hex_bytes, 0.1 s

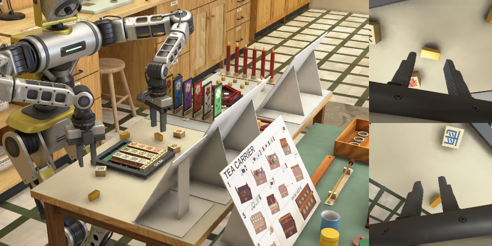R -296 795 1519, 0 100 1, 92 0 38, 27. L -94 823 1848, 0 100 0, -60 0 80, 47. Base. Camera 879, 0 40 92, 100 0 0

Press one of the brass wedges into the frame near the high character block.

73F7188167FA803625C13800800800800800800929800800800
